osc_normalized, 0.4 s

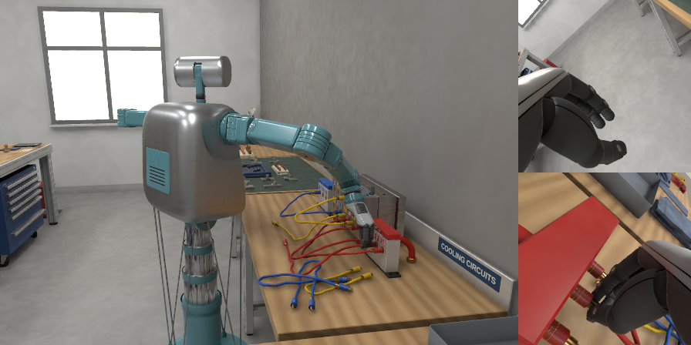R 267 -607 83, 7 0 -100, -54 -84 -4, 4, tips 14 34 124, 21 54 125, 3 52 127. L 272 506 238, 0 0 -100, -34 -94 0, 28, tips 15 -25 124, 21 -68 125, 4 -69 125. Base. Camera -825 -1319 622, 64 73 -23, 75 -66 -1

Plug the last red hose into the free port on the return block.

[-0.033, 0.010, -0.009, 0.006, 0.008, -0.007, 1.00, 0.000, 0.000, 0.000, 0.000, 0.000, 0.000, 0.000, 0.000, 0.000, 0.000, 0.000, 0.000, 0.000, 0.000, 0.000, 0.42, 0.000, 0.000, 0.000, 0.000, 0.000, 0.000, 0.000, 0.000, 0.000, 0.000, 0.000, 0.000]
